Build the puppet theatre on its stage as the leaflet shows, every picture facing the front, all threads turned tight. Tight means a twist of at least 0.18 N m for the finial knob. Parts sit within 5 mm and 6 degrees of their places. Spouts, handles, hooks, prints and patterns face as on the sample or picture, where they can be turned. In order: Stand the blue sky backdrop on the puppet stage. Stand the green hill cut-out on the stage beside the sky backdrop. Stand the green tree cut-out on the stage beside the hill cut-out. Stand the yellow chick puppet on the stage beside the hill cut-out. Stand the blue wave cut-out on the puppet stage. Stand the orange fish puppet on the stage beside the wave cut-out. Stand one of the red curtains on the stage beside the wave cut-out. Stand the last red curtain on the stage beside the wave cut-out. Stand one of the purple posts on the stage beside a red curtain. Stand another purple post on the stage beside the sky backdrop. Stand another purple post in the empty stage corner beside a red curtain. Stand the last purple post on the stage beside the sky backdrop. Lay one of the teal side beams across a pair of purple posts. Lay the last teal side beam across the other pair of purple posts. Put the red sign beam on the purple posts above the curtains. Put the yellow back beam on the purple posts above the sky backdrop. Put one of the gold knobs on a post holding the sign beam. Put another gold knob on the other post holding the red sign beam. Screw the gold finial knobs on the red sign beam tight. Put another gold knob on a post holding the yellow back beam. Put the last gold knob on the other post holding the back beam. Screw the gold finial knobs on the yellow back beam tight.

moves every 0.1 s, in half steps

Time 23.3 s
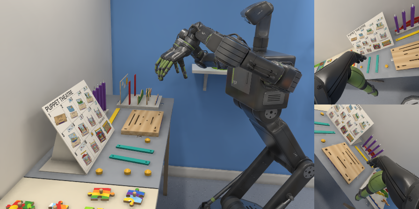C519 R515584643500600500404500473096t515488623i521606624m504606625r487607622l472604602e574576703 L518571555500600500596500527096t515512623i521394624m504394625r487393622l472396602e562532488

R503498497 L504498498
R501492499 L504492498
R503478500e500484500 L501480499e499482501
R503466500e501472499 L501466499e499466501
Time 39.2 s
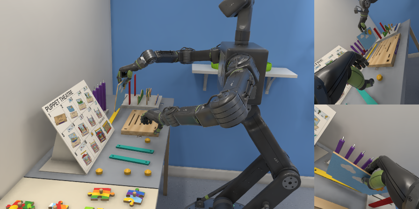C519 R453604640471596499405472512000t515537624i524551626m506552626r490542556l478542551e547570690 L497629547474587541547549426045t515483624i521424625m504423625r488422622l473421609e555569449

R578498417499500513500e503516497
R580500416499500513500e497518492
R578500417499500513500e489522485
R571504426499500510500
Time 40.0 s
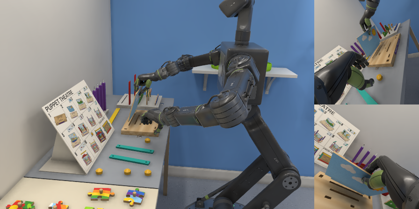C519 R476609614458591499410459513000t515537624i524551626m506552626r490542556l478542551e544580685 L497629547474587541547549426045t515483624i521424625m504423625r488422622l473421609e554569449

hold
hold
hold
hold
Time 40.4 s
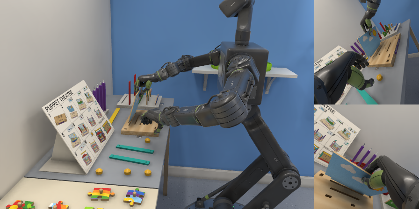C519 R476609614458591499410459513000t515537624i524551626m506552626r490542556l478542551e544580685 L497629547474587541547549426045t515483624i521424625m504423625r488422622l473421609e554569449

hold
hold
R500498503
hold
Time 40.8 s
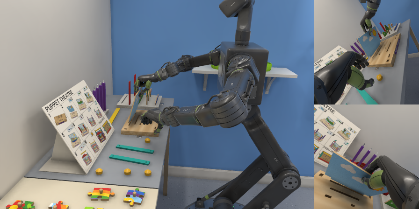C519 R476609615458591499410459513000t515537624i524551626m506552626r490542556l478542551e544580685 L497629547474587541547549426045t515483624i521424625m504423625r488422622l473421609e554569449

hold
hold
R497496500500502500500
R492498501
R496504499501502501500
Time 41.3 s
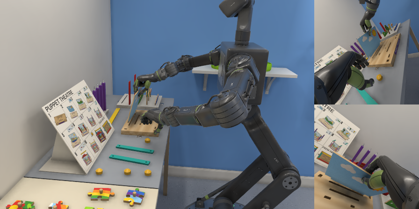C519 R475609615459591499410459513000t515537624i524551626m506552626r490542556l478542551e544580684 L497629547474587541547549426045t515483624i521424625m504423625r488422622l473421609e554569449

R506510500
R511508499
R511504502
R507500504499500499500
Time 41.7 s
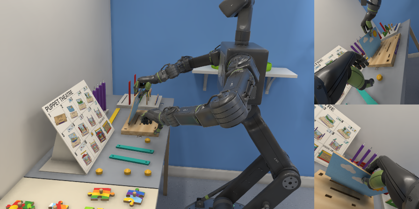C519 R476611614458591500410458514000t515537624i524551626m506552626r490542556l478542551e544582684 L497629547474587541547549426045t515483624i521424625m504423625r488422622l473421609e554569449

R502498504498500493500
R490496505498498485500e492478501
R481496507497498479500
R478496507497498476500
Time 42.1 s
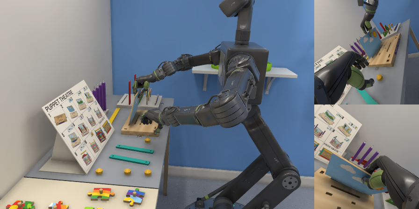C519 R474611615468595499406468513000t515537624i524551626m506552626r490542556l478542551e543578684 L497629547474587541547549426045t515483624i521424625m504423625r488422622l473421609e554569449

R478498504497498476500
R478500504497498476500
R479502503499498477500
R483504498502500483500
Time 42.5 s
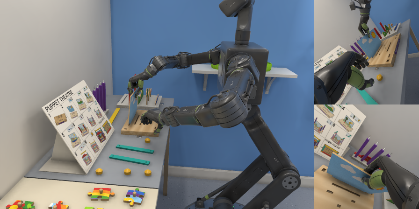C519 R469612616486599497402486512000t515537624i524551626m506552626r490542556l478542551e539575682 L497629547474587541547549426045t515483624i521424625m504423625r488422622l473421609e555569449

R487506494503500487500
R493502493504500493500
R499498499
hold
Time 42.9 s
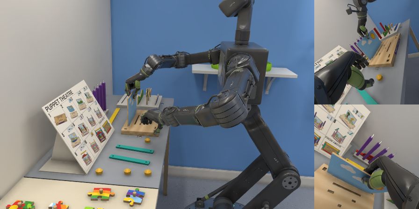C519 R467613615492600499401493512000t515537624i524551626m506552626r490542556l478542551e536574678 L497629547474587541547549426045t515483624i521424625m504423625r488422622l473421609e555569449

hold
R503498503
hold
hold
R504498501
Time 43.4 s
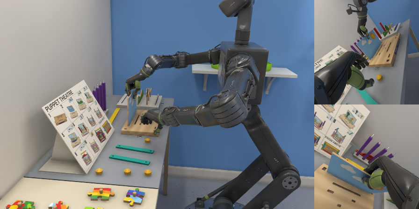C519 R467613615492600499401492512000t515537624i524551626m506552626r490542556l478542551e536574678 L497629547474587541547549426045t515483624i521424625m504423625r488422622l473421609e555569449

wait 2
R501498501
Rt501511497i499494498m500494497r500501500
R501500501t500504499i500498499m500498499
R501502501t500499500i500501500m500501500r500499500
